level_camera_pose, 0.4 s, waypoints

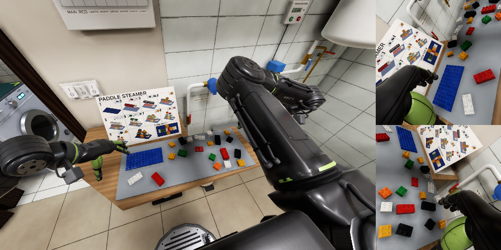R 300 421 395, 0 100 0, -88 0 48, 96, tips 15 -12 123, 21 106 124, 4 106 125, -13 107 122, -28 104 102. L -268 420 227, -1 100 1, -47 0 -88, 96, tips 15 12 123, 21 -106 124, 4 -106 125, -13 -107 122, -28 -104 102. Base. Head -17 44. Camera 622, 0 70 71, 100 0 0
R575605349500600500412500548096t500500500i500500500m500500500r500500500l500500500 L433605307499600501453500412096t500500500i500500500m500500500r500500500l500500500 B500500500 E500500

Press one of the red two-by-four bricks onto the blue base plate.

R575605348500600500412500548096 L433605306499600501453500412096 B553520476
